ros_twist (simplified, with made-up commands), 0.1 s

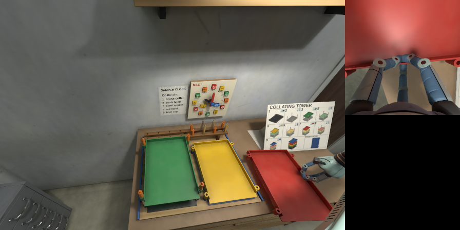R 261 -484 66, 7 33 -94, 74 -65 -18, 0, tips 0 -6 146, 6 1 145, -9 7 147. Base. Head -8 40. Camera 58 198 710, 75 -10 -65, -13 -99 0

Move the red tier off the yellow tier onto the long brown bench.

twist: {linear: {x: 0.001, y: -0.001, z: -0.091}, angular: {x: 0.00, y: 0.00, z: 0.00}}
gripper: {position: 0.042}
thumb: {thumb_x: 0.000, thumb_y: 0.000, thumb_z: 0.000}
index: {index_x: 0.000, index_y: 0.000, index_z: 0.000}
middle: {middle_x: 0.000, middle_y: 0.000, middle_z: 0.000}
cmd_vel: {linear: {x: 0.000, y: 0.000}, angular: {z: 0.00}}
head: {pan: 0.00, tilt: 0.00}
